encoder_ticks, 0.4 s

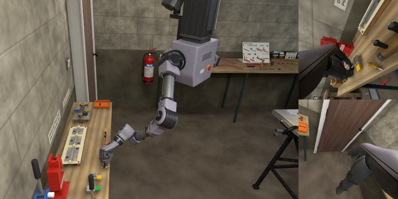R joints 2 62 133 47 -81 37, 454 -396 1216, 0 0 -100, 100 0 0, 96, tips 15 -12 123, 26 105 124, 5 106 125, -16 106 122, -40 102 103. L joints -47 43 95 -27 -66 91, 139 647 926, -31 46 -83, -59 -78 -22, 1, tips 14 -34 124, 21 -56 125, 5 -44 68, -12 -41 60, -27 -39 55. Torso joints 792. Base. Camera -654 1324 1892, 53 -71 -46, -78 -62 5
2066,2752,3559,2580,1132,2473,96,15,-12,123,26,105,124,5,106,125,-16,106,122,-40,102,103,1513,2535,3125,1736,1292,3078,1,14,-34,124,21,-56,125,5,-44,68,-12,-41,60,-27,-39,55,792,0,0,2048

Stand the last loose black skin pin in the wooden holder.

2065,2754,3559,2581,1133,2474,96,15,-12,123,26,105,124,5,106,125,-16,106,122,-40,102,103,1539,2545,3301,1814,1149,3189,0,16,-41,122,21,-50,123,5,-44,67,-12,-41,59,-27,-39,54,792,0,0,2048
